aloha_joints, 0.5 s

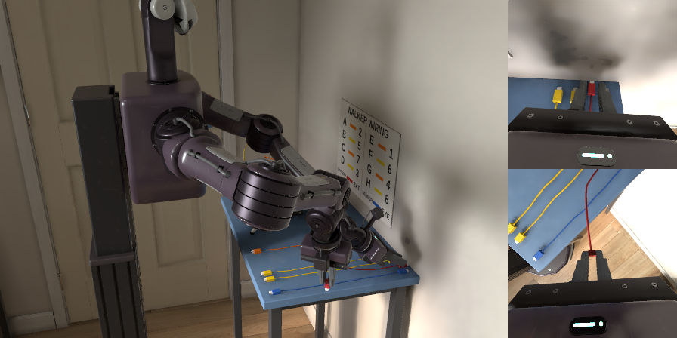R joints 100 74 -122 124 -56 -8 83, 394 -254 81, 15 20 -97, 78 -62 0, 12. L joints 70 -17 -118 43 -27 -47 -41, 653 -144 25, 84 -4 -55, -5 -100 0, 19. Torso joints 748. Base. Camera -1 -1181 789, 21 90 -38, 97 -23 -2
[1.217, -0.297, -2.068, 0.757, -0.470, -0.818, -0.721, 0.17, 1.749, 1.292, -2.121, 2.159, -0.973, -0.143, 1.455, 0.11, 0.748, 0.000, 0.000, 0.000]

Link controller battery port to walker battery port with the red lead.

[1.174, -0.297, -2.051, 0.722, -0.410, -0.824, -0.793, 0.17, 1.749, 1.292, -2.121, 2.159, -0.972, -0.143, 1.454, 0.00, 0.748, 0.000, 0.000, 0.000]
